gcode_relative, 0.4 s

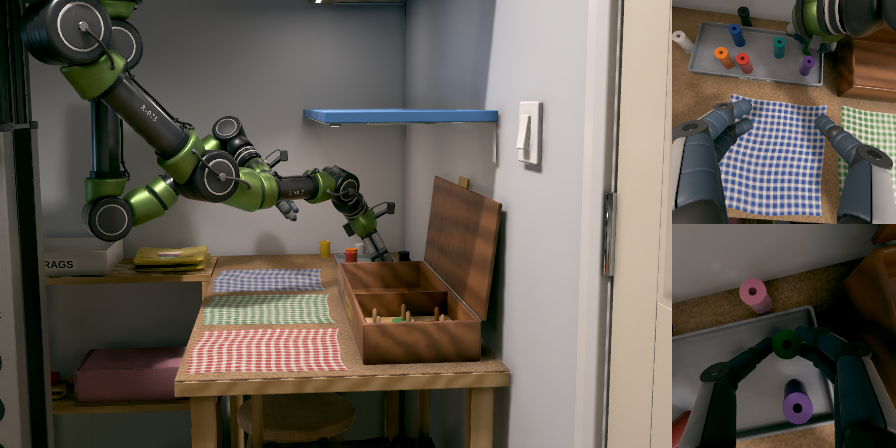R 695 196 43, 49 -7 -87, -15 -99 0, 21, tips 0 -18 145, 12 20 146, -12 21 147. L 473 251 162, 61 0 -79, 0 -100 0, 70, tips 0 44 145, 12 -43 146, -12 -43 146. Base. Camera 406 -1711 410, 9 99 -14, 100 -9 -1

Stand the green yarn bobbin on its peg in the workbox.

T1 G91 G1 X-2.2 Y-0.8 Z40.4 A-0.1 B-0.4 C0.0 S6.5
T1 M100 (thumb) 0.0 1.0 -0.6
T1 M100 (index) 0.0 -1.2 -0.2
T2 G91 G1 X0.0 Y0.0 Z0.0 A0.0 B0.0 C0.0 S70.5
